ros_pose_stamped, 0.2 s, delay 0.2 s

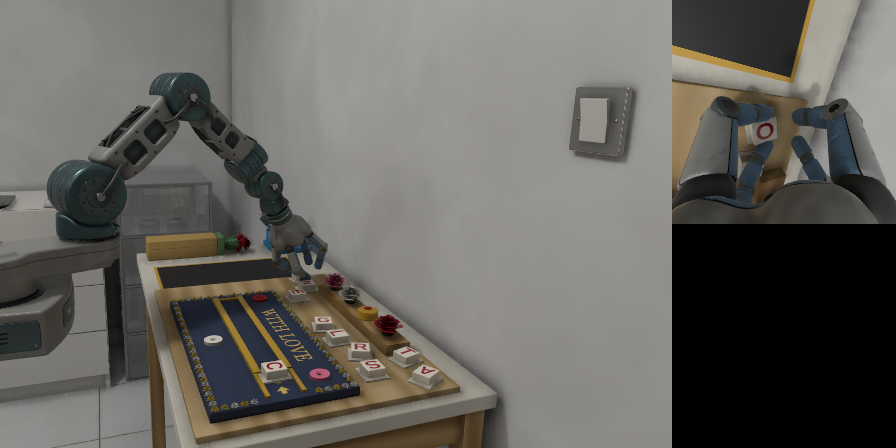R 715 257 47, 48 15 -86, 79 -49 36, 44, tips 0 -35 156, 28 0 154, 0 28 154, -35 0 156. Camera 271 -1071 484, 35 91 -22, 93 -36 3
pose: {position: {x: 0.7147, y: 0.2574, z: 0.0469}, orientation: {x: 0.825, y: 0.501, z: 0.254, w: 0.063}}
gripper: {position: 0.0436}
thumb: {thumb_x: 0.0000, thumb_y: -0.0347, thumb_z: 0.1561}
index: {index_x: 0.0277, index_y: 0.0000, index_z: 0.1543}
middle: {middle_x: 0.0000, middle_y: 0.0279, middle_z: 0.1545}
ring: {ring_x: -0.0354, ring_y: 0.0000, ring_z: 0.1563}

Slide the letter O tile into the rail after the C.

pose: {position: {x: 0.7148, y: 0.2575, z: 0.0506}, orientation: {x: 0.825, y: 0.501, z: 0.254, w: 0.063}}
gripper: {position: 0.0350}
thumb: {thumb_x: 0.0000, thumb_y: -0.0299, thumb_z: 0.1548}
index: {index_x: 0.0263, index_y: 0.0000, index_z: 0.1540}
middle: {middle_x: 0.0000, middle_y: 0.0265, middle_z: 0.1541}
ring: {ring_x: -0.0261, ring_y: 0.0000, ring_z: 0.1536}
